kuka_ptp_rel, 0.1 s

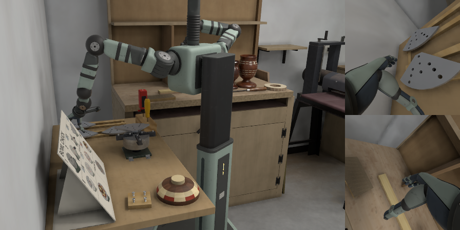R joints 170 69 37 131 77 1 -28, 416 -343 326, 0 -2 -100, 99 -17 1, 81, tips 13 -10 103, 18 89 104, 3 90 105, -11 90 102. L joints 122 43 -21 102 -28 18 -48, 461 443 57, 7 1 -100, -100 -2 -7, 81, tips 12 31 89, 18 -110 89, 3 -110 90, -10 -111 88. Torso joints 820. Base. Camera -933 1272 654, 63 -71 -32, -75 -66 1

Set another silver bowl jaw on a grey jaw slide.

L: PTP_REL {A1 -2.45, A2 -0.17, A3 0.61, A4 -2.97, A5 -3.45, A6 -4.57, A7 -4.02}
